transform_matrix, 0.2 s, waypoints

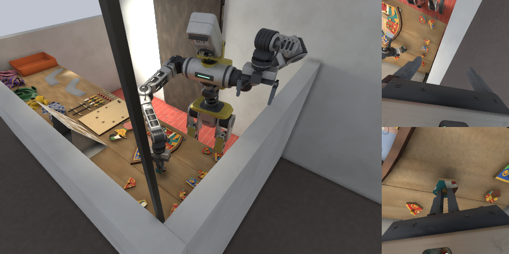R 551 -33 68, 15 5 -99, -31 95 0, 11. L 377 339 539, 0 0 -100, 0 100 0, 110. Base. Camera 1062 454 960, -65 -37 -66, -49 87 -1
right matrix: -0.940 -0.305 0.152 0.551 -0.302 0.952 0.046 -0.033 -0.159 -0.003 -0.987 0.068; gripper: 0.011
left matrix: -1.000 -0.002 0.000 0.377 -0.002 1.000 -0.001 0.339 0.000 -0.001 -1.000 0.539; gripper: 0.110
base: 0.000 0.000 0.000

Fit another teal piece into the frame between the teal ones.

right matrix: -0.965 -0.219 0.146 0.460 -0.217 0.976 0.031 -0.095 -0.149 -0.002 -0.989 0.078; gripper: 0.000
left matrix: -1.000 -0.002 0.001 0.377 -0.002 1.000 0.000 0.338 -0.001 0.000 -1.000 0.539
